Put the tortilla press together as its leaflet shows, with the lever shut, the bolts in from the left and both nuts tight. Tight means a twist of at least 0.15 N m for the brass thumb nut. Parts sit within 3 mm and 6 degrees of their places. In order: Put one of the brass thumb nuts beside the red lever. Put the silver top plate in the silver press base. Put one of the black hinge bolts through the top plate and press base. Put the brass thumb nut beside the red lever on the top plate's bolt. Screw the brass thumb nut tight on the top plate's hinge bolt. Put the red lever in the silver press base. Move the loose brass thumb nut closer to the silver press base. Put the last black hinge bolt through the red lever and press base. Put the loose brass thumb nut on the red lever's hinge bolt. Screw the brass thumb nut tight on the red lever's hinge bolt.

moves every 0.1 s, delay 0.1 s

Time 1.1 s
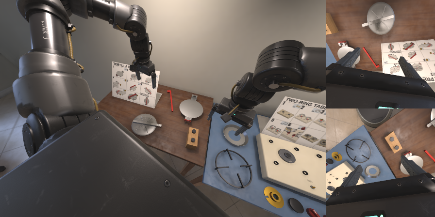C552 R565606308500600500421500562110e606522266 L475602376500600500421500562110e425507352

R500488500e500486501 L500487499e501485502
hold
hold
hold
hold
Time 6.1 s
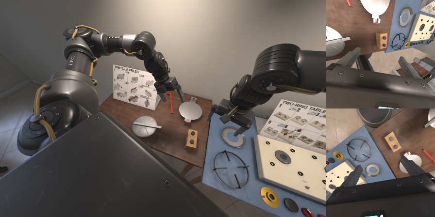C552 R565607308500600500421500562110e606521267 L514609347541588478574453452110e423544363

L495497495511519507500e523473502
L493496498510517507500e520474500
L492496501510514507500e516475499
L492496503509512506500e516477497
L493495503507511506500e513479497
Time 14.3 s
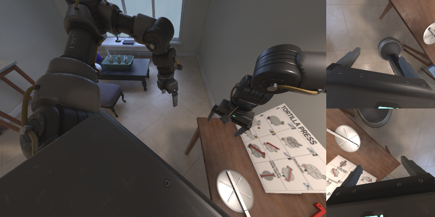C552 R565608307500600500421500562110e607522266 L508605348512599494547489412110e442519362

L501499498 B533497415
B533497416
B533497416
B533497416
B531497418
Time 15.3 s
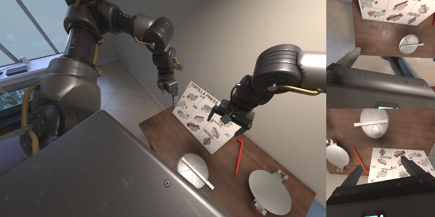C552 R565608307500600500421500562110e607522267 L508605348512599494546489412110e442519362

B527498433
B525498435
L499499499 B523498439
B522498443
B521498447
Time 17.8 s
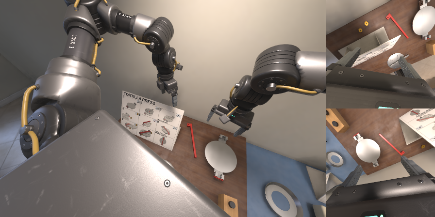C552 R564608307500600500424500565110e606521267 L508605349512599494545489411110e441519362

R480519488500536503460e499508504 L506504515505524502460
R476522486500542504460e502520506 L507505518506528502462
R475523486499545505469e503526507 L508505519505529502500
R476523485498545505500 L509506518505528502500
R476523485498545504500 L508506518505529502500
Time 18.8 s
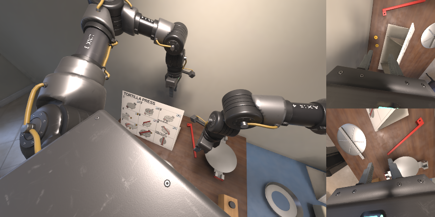C552 R540631294488599503562505579042e603544274 L515613366502600503454504411044e457520363

R475523486494545505500 L501542507502509502500
R475523486493544505500 L501544506503507501500
R475523485493545506500 L501545505503507501500e510534506
R476523485493545506500 L501544505502507501500e509537505
R476523485492545506500 L501543505502508502500e511535503
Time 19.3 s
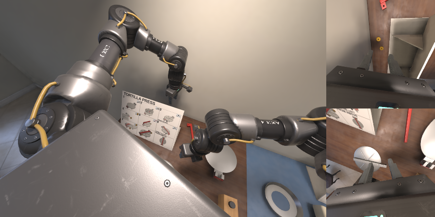C552 R526644286481598505598519506042e598561277 L516635370499600507438505422044e465534366

R476522486491544506500 L501540505502510502500e508534502
R475522486490544506500 L501537505502513502500e507530501
R475523486490543506500 L500533505502516502500e508524499
R475523485490544507500 L500531505503519502500
R476522485489543507500 L500530505503520502500
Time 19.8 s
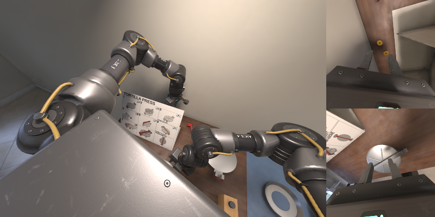C552 R513656278475597506566522429042e590579276 L516656373497599510422504438044e470551366

R476522485488543507500e486532491 L501530505502520503500
R476522486488542506500 L501529505502518503500
R478522487488539506500 L501528505502517503500
R483520490491530505500 L500524504502513502500
R489516493494519503500 L500518502501508501500
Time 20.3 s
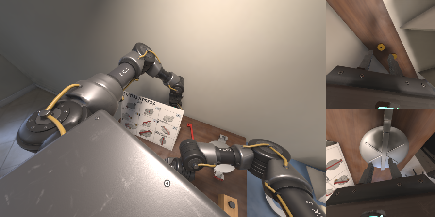C552 R500668270469595508494506400042e582597271 L516673376496599515405501469044e476560365

R495511496497509502500 L500511501501504500500
R499506499e502512491 L500507500
R501503500 L500503500500500500500
R500501500
hold
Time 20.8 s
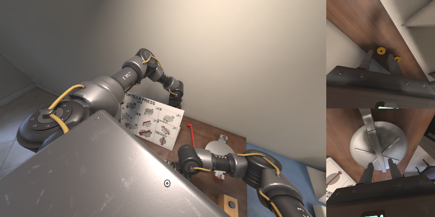C552 R497674269467594508475500403042e582605266 L516679377496598517403500477044e478565364

hold
R500507500 L500506499
R501516500 L499512499
R501520500 L499516499
R501520499 L500517500
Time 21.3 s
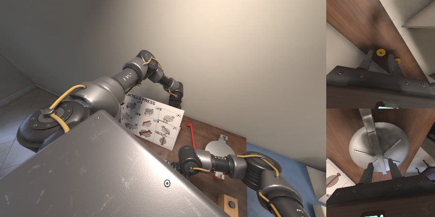C552 R497677269467594508476500403042e582607264 L516681376496599517403500477044e478567363

R500513499 L500511500
R500504500
hold
R500499500501501500460 L500499500500500500460
R500500500501500500460 L500500500500500500460
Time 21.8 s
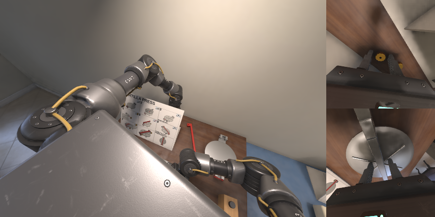C552 R497683269467594508476500403042e582611261 L516686376496599517403500477044e479570362

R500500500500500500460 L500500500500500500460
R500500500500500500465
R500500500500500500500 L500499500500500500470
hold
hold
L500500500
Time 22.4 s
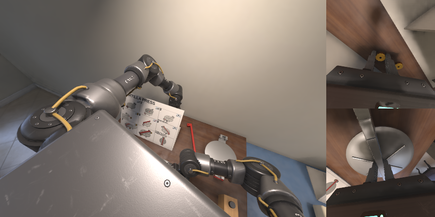C552 R497683269467594509476500403018e582611261 L516686377496599517403500477027e479570362

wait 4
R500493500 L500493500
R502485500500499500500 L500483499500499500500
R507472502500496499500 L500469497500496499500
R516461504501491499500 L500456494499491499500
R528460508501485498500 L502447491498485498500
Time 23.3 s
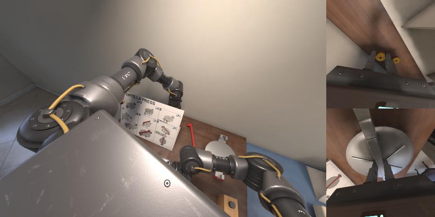C552 R500675269468595507480500402018e583607264 L516676376497599517404501472027e477565363

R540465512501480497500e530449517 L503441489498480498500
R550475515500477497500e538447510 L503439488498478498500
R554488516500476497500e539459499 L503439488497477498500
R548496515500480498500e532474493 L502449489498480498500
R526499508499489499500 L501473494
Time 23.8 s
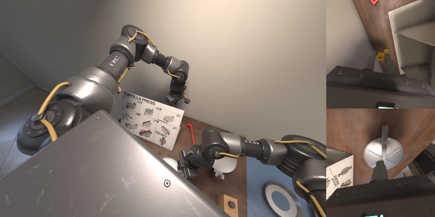C552 R523662277472596497519502402000e599584270 L518645370496599512421504439027e469545366

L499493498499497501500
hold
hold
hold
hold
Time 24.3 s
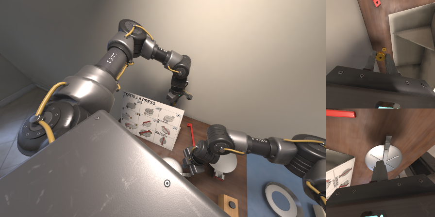C552 R527661278473596494524501403000e604580268 L518641369495599510425503434027e469541366

R497501498500502500540
R491504497500504501540
R484507495500506502540
R478510493500509502536
R475512492500511502500
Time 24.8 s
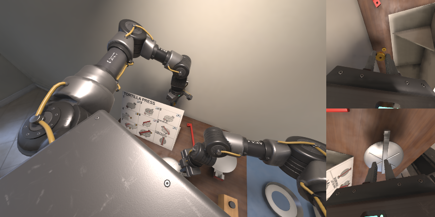C552 R522664276471596496517501401028e602583268 L518641369495599511424503435027e469541366

R474513491499512502500
R475512492499512503500
R478512493500510503500
R485512495500507502500
R491510497500504501500
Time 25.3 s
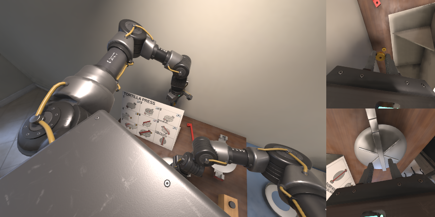C552 R510671272466594501497500400042e594595267 L518641369495599511424503435027e469541366

R496507498
R499505499
hold
hold
hold
R500508500
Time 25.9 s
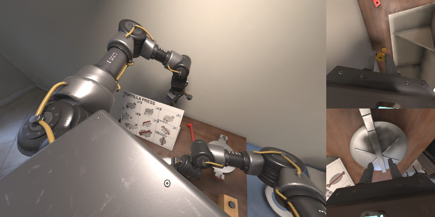C552 R508674272466594502495500400042e592599266 L518641369495599511424503435027e469541366

R500516500
R501520500
R501520499
R500513499
hold
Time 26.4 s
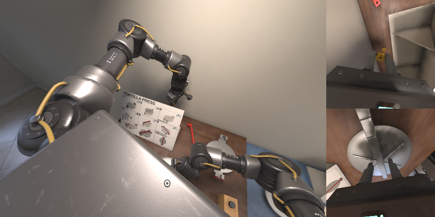C552 R508681272466594502495500400042e592604262 L518641369495599511424503435027e469541366

hold
R500500500500500500460
R500500500500500500460
R500500500500500500460
R500499500500500500462
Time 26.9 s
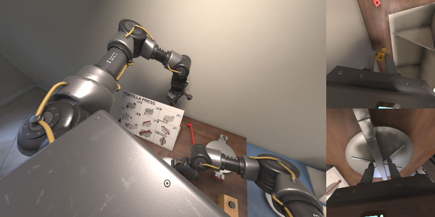C552 R508683272466594502495500400031e592604262 L518641369495599511424503435027e469541366

hold
hold
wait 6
R500492500 L501490497500496500500
R501485500e503488507 L503479494500492499500
R508477500500496500500 L507463490500486499500
